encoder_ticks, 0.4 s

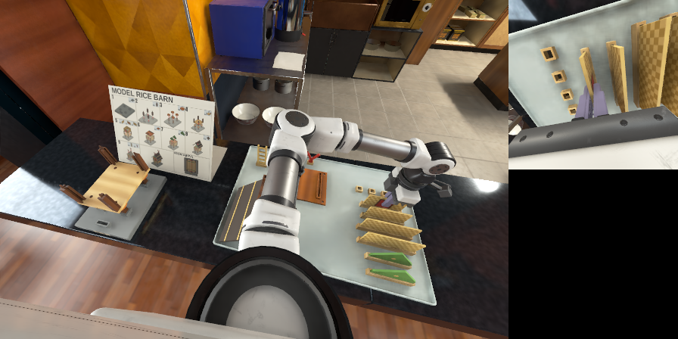R joints -1 90 99 93 91 81 5, 626 -383 59, 1 0 -100, -99 12 -1, 4. Torso joints 666. Base. Head 8 52. Camera 244 10 650, 61 9 -79, 14 -99 0
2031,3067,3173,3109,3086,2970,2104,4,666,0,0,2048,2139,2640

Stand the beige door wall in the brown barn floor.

1991,3108,3118,3159,3046,3020,2097,0,666,0,0,2048,2139,2640
